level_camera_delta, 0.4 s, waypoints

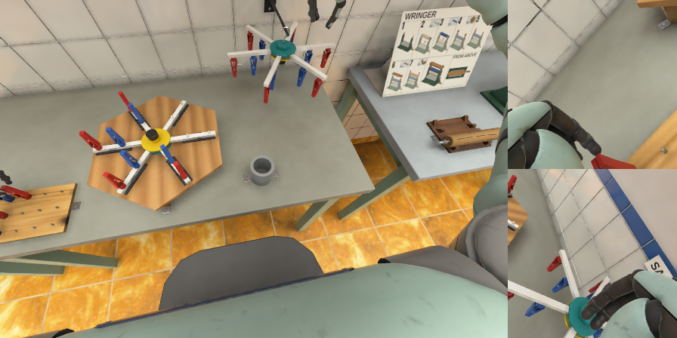R 158 236 513, 0 100 0, -71 0 70, 26, tips 13 20 105, 18 59 105, 3 59 105. L -655 509 214, 0 100 0, 19 0 -98, 12, tips 13 -22 104, 13 -57 106, 6 -36 62. Base. Camera 588, 2 88 48, 100 -2 0

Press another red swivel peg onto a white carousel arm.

R500500500500500500499t500500500i500500500m500500500 L500508500500500500498t500498501i500503500m500500500
